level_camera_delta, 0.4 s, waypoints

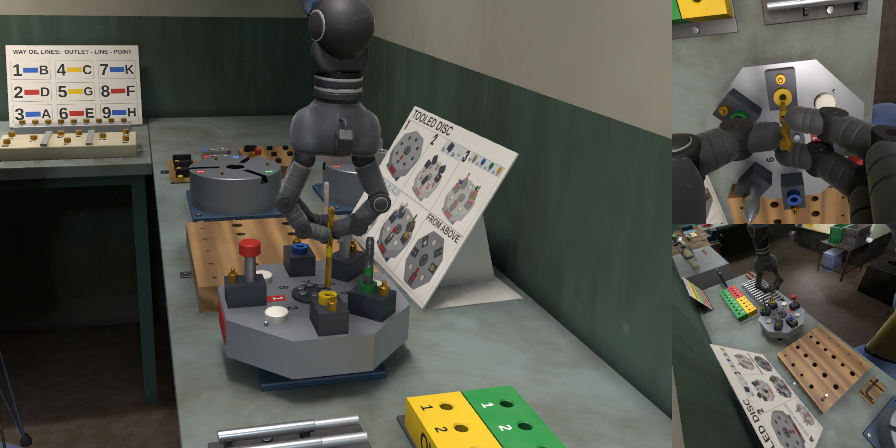R 1 338 920, -3 100 0, -100 -3 -8, 0, tips 0 -12 159, 15 10 161, -15 4 158. Camera 1356, 1 33 94, 100 -3 0

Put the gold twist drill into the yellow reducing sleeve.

R500501496t500505497i500491495
